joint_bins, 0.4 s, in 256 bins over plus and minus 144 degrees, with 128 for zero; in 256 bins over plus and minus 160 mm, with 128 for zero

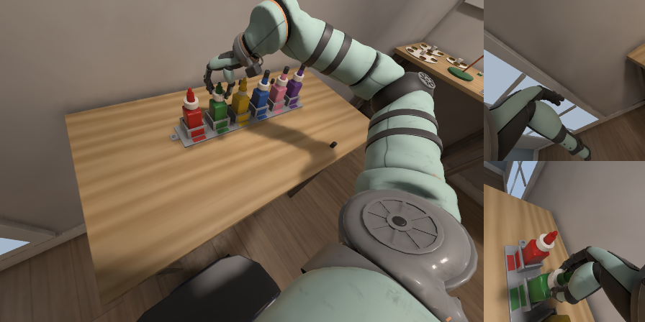R joints 77 85 -45 111 -110 74 172, 563 -252 120, 0 0 -100, 82 57 0, 29, tips 12 18 104, 18 60 105, 3 60 106. L joints 116 115 -60 120 132 -112 87, 442 388 284, 0 0 -100, -95 -30 0, 81, tips 13 10 103, 18 -89 104, 3 -90 105. Torso joints 118. Base. Camera 217 -46 405, 38 -41 -83, -53 -83 17

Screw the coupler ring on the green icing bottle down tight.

127 128 130 128 127 129 128 44 128 128 128 128 128 128 128 128 128 128 128 128 128 128 128 128 255 128 128 128 128 128 128 128 128 128 128 128 128 128
